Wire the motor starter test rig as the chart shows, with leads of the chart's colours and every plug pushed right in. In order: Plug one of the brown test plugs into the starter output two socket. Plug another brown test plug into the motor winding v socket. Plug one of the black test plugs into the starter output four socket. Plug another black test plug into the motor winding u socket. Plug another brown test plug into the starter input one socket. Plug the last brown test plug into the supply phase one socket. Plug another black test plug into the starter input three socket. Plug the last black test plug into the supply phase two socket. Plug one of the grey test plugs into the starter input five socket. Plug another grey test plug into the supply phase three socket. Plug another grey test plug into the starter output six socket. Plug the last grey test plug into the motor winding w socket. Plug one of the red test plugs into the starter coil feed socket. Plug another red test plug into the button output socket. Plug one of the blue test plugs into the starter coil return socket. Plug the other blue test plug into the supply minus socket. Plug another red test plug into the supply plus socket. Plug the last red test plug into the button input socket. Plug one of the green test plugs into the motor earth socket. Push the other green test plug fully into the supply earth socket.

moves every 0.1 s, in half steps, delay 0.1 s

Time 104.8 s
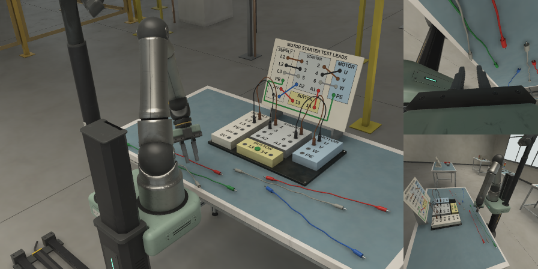C530 R476743623519583448594500533026e455615611

R500500500
hold
R500502498498500500500
R505512485493498496500
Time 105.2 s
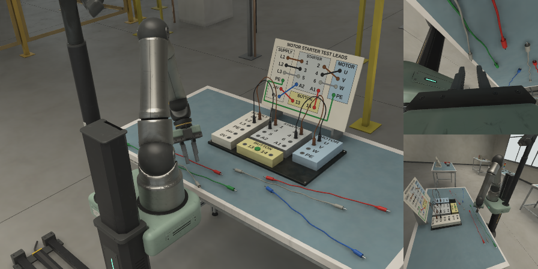C530 R476744623519583448594500533026e455615611

R510526472485496495500
R512544462479496493500
R513556460477496491500
R511556470485496495500
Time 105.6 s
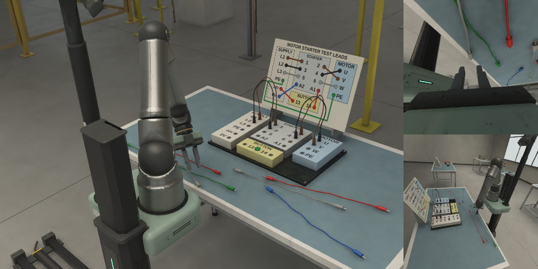C530 R478750617522577440594500535026e455621619

R506548483492498498500
R502532492
R500520500
R500510500
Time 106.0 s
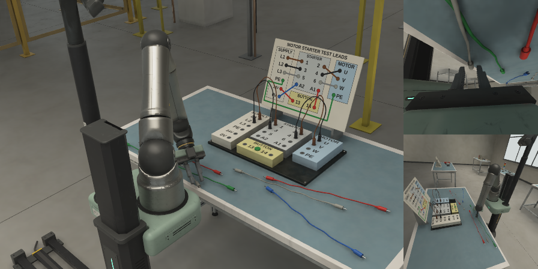C530 R479760612525571434593501536026e454631629

hold
hold
hold
R500500500500500498474
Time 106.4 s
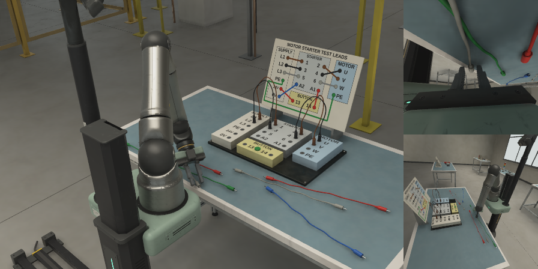C530 R479761612525571434593500537026e454632630

hold
hold
hold
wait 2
R505486505
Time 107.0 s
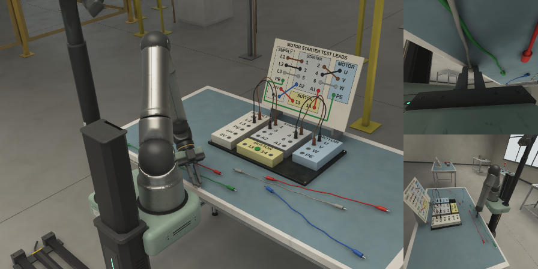C530 R479761612526571434593500536012e454632630

R512470511503500503500
R525448518511502504500
R538428523519502508500
R554422524527504510500
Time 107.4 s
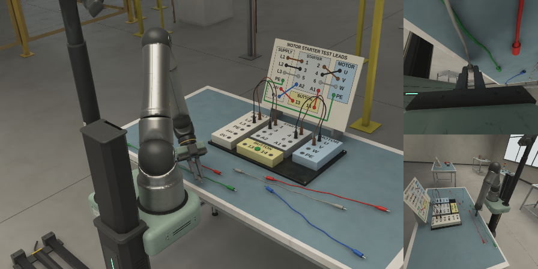C530 R482755615524574437593500536012e456626624

R569426521530506511500
R580438519530506511500
R588452517532506511500
R595466514532504511500
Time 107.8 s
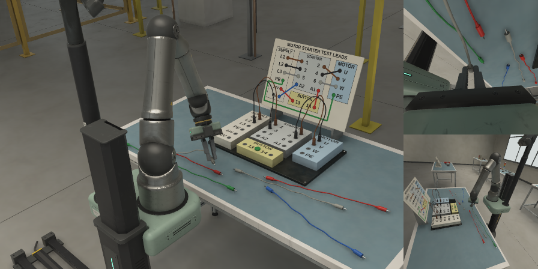C530 R497739620516588454595500533012e464611603

R600478511533504509500
R602488512533506509500
R599492513533506509500
R598494521533504509500
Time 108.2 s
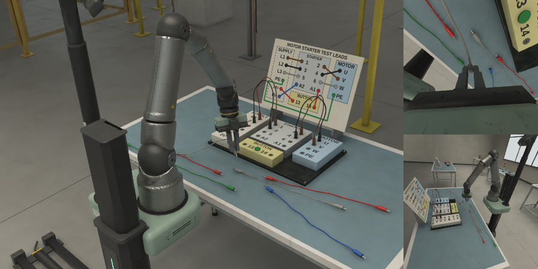C530 R518733622507597477596500529012e474608593

R594494531533504507500
R584492545533506507500
R573490559533506507500e552520497
R558488574533504507500e547520500
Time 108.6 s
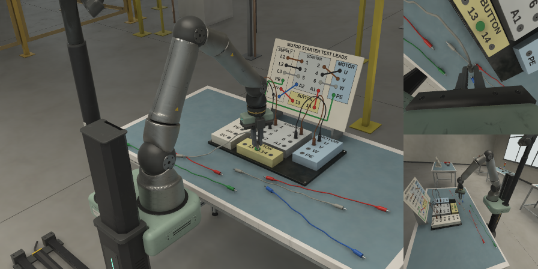C530 R538732629500600501597500525012e486610589

R541488585535504508500e543520499
R528488590535506508500
R517492594535506508500
R510496596535506508500
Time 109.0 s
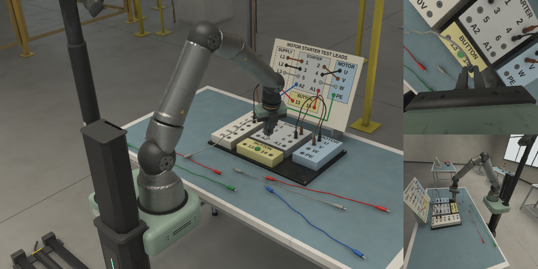C530 R549729646495596526598500521012e496615589

R504500595533506507500
R498508594533504507500
R494516593536504506500
R492528582536506506500
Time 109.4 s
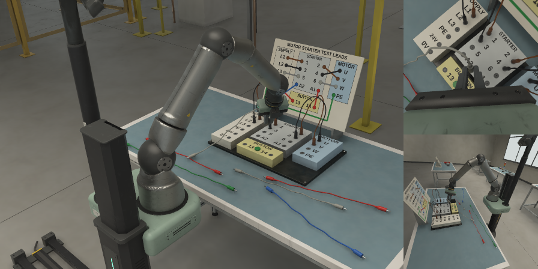C530 R551729667491587549598500517012e505621590

R491536568532506505500
R491540549523504505500
R493540531516502503500
R493532515
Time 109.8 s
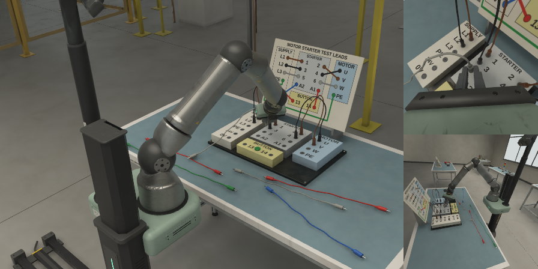C530 R550736681491573568599500513012e519631587

R495522505
R495512503
hold
hold
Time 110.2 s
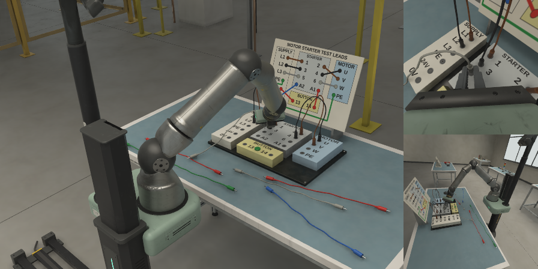C530 R550741683491571570599500513012e524636585

hold
R496508499504498501500
R496512499506498501500
R500514500
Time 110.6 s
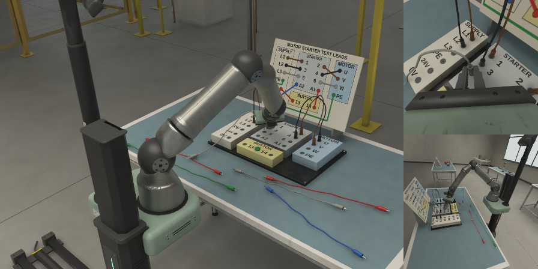C530 R549742683490570571599500514012e525637585

R500512502502500500500
R500512500
R500512498
R498514500
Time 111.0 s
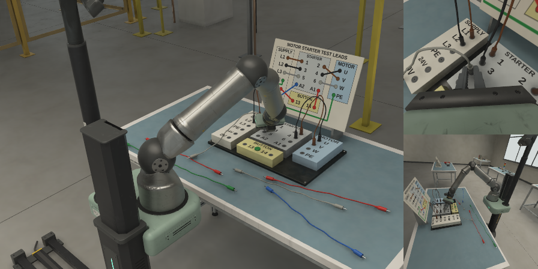C530 R549745684490568572599500514012e528641583

R498518500500500502500
R498520500
R498522500
R498524500
